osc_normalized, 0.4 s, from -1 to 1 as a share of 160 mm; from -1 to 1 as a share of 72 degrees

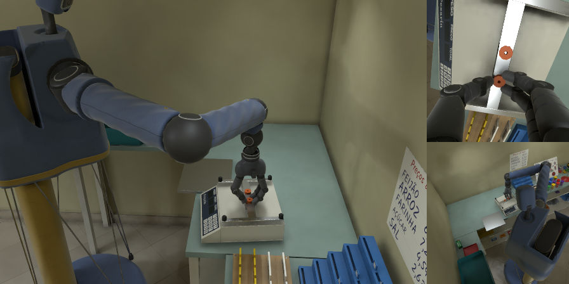R 578 -534 127, 0 0 -100, 96 -28 0, 14, tips 0 -19 176, 15 17 177, -15 17 177. Base. Camera -78 -1553 1048, 39 78 -49, 89 -45 -1

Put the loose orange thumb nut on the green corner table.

[0.000, -0.013, -0.001, -0.008, -0.004, 0.476, 1.00, 0.000, 0.008, -0.003, 0.000, -0.007, -0.002, 0.000, 0.000, 0.000, 0.000, 0.000, 0.000]
